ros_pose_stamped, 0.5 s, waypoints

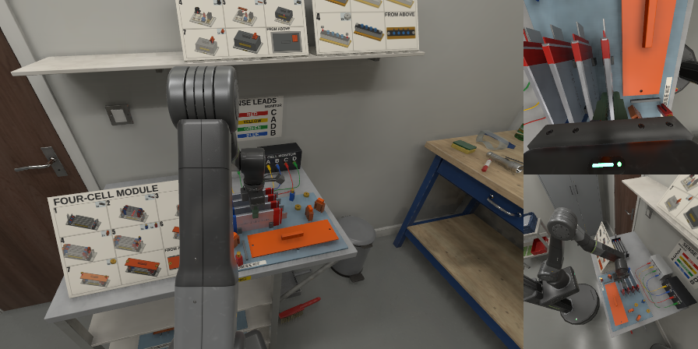R 506 -243 89, 0 0 -100, -99 15 0, 10. Base. Camera -87 -34 711, 75 -30 -58, -37 -93 0
pose: {position: {x: 0.5063, y: -0.2435, z: 0.0893}, orientation: {x: -0.652, y: 0.758, z: -0.001, w: 0.001}}
gripper: {position: 0.0096}
base: {forward: 0.0000, left: 0.0000, turn_left: 0.000}

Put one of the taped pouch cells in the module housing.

pose: {position: {x: 0.5064, y: -0.2439, z: 0.1900}, orientation: {x: -0.752, y: 0.660, z: -0.003, w: 0.004}}
gripper: {position: 0.0004}
base: {forward: 0.0000, left: -0.0001, turn_left: 0.000}
